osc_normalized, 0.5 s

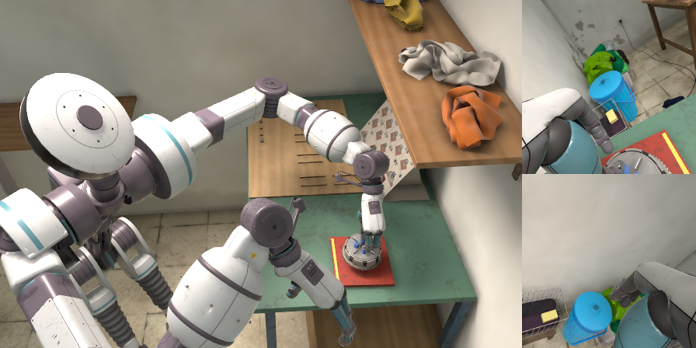R 687 100 458, 0 1 -100, 100 0 0, 119, tips 21 -14 152, 30 130 154, 6 130 155. L 560 548 143, 0 0 -100, -75 67 0, 10, tips 21 -36 153, 24 -79 155, 9 -54 92. Base. Camera 959 -336 1351, -50 52 -69, 75 66 -4

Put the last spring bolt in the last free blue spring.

[0.000, 0.000, 0.000, 0.000, 0.000, 0.000, -1.00, 0.000, 0.000, 0.000, 0.000, 0.000, 0.000, 0.000, 0.000, 0.000, -0.190, 0.080, 0.005, 0.001, -0.001, 0.027, 0.83, 0.000, 0.000, 0.000, 0.000, 0.000, 0.000, 0.000, 0.000, 0.000, 0.000, 0.000, 0.000]
